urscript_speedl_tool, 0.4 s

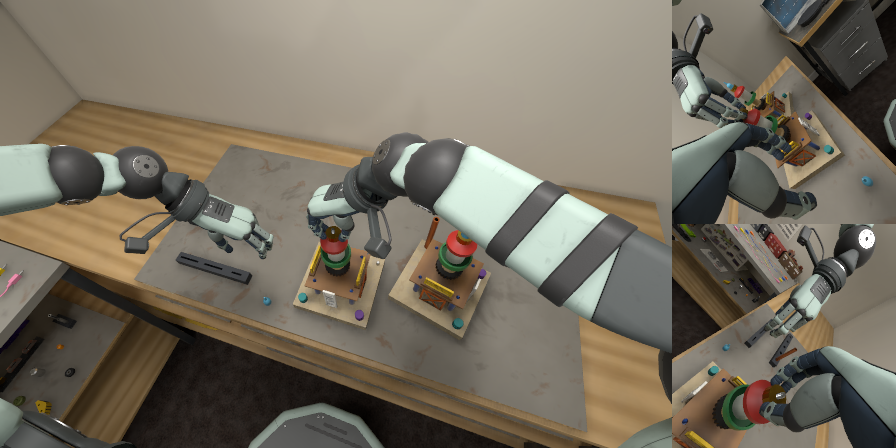R -37 438 273, 0 100 0, -93 0 37, 19, tips 13 23 105, 20 53 105, 5 55 106, -8 35 47. L -192 471 266, 0 100 0, -99 0 12, 51, tips 13 -8 105, 20 -71 106, 5 -71 105, -8 -34 56. Base. Camera 675, -6 83 55, 100 7 0

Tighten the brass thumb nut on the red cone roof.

speedl(in_tool([0.000, 0.000, 0.001, 0.01, 0.00, 0.71]), a=5) # right
rq_move(242) # right
set_thumb([0.000, 0.000, 0.000]) # right
set_index([0.000, 0.000, 0.000]) # right
set_middle([0.000, 0.000, 0.000]) # right
set_ring([0.000, 0.000, 0.000]) # right
speedl(in_tool([0.000, 0.000, 0.000, 0.00, 0.00, 0.00]), a=5) # left
rq_move(97) # left
set_thumb([0.000, 0.000, 0.000]) # left
set_index([0.000, 0.000, 0.000]) # left
set_middle([0.000, 0.000, 0.000]) # left
set_ring([0.000, 0.000, 0.000]) # left
set_base([0.000, 0.000, 0.000])
